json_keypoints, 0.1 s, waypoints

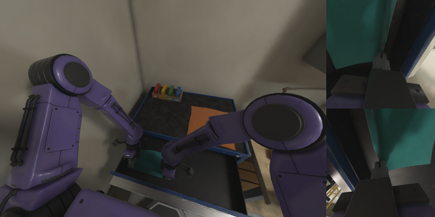R 278 32 887, -20 0 -98, 98 0 -20, 3. L 281 237 886, -43 0 -90, -90 0 43, 3. Base. Head 15 45. Camera 129 21 1525, 68 18 -71, 26 -97 0
{"right": {"points": [301.6, 32.6, 1004.7, 266.8, 32.3, 889.4, 289.2, 32.2, 884.9]}, "left": {"points": [333.5, 236.7, 994.2, 271.2, 237.0, 891.0, 291.5, 237.0, 881.2]}, "base": [0.0, 0.0, 0.000], "head": [0.261, 0.786]}

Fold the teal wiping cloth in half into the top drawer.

{"right": {"points": [296.0, 31.1, 997.6, 258.3, 31.4, 883.0, 283.4, 31.4, 877.6]}, "left": {"points": [328.1, 238.1, 986.2, 262.6, 237.9, 884.8, 284.5, 237.9, 873.7]}, "base": [0.9, 0.0, -0.001], "head": [0.259, 0.785]}
